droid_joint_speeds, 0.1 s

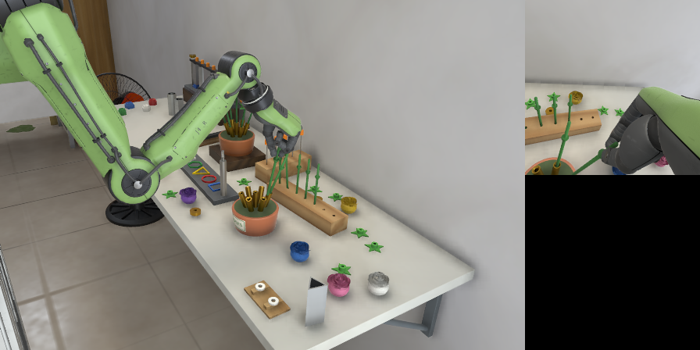R joints 16 5 116 -100 36, 524 -181 1079, 2 27 -96, 86 -50 -12, 0, tips 15 40 124, 16 55 125, 7 45 63, -10 43 56. Torso joints 881. Base. Camera 18 -977 1492, 45 77 -45, 87 -50 2

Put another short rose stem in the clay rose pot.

[-0.02, -0.01, 0.04, -0.04, -0.01, 1.00, 0.000, 0.000, 0.000, 0.000, 0.000, 0.000, 0.000, 0.000, 0.000, 0.000, 0.000, 0.000, 0.000, 0.000, 0.000, 0.00]
